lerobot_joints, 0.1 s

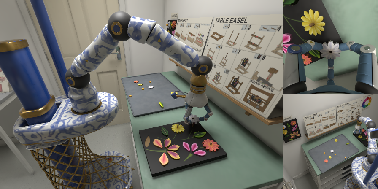R joints 29 45 6 78 -5 57 -53, 562 -238 56, 0 -1 -100, 86 52 0, 47, tips 0 -31 135, 27 16 134, -27 16 134. Torso joints 528. Base. Camera 260 -673 470, 14 86 -49, 98 -20 -6
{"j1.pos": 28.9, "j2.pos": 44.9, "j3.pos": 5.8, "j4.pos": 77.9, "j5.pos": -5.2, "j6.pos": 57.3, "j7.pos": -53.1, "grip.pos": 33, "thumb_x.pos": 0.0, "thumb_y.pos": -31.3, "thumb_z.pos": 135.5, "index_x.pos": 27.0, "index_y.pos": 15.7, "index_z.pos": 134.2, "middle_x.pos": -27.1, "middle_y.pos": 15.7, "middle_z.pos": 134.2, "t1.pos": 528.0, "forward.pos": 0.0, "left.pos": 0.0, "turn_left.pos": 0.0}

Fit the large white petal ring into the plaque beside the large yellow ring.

{"j1.pos": 29.4, "j2.pos": 45.7, "j3.pos": 5.7, "j4.pos": 77.2, "j5.pos": -5.4, "j6.pos": 56.9, "j7.pos": -53.8, "grip.pos": 22, "thumb_x.pos": 0.0, "thumb_y.pos": -14.3, "thumb_z.pos": 126.5, "index_x.pos": 6.2, "index_y.pos": 3.7, "index_z.pos": 122.5, "middle_x.pos": -6.0, "middle_y.pos": 2.8, "middle_z.pos": 121.8, "t1.pos": 528.0, "forward.pos": 0.0, "left.pos": -0.2, "turn_left.pos": 0.0}
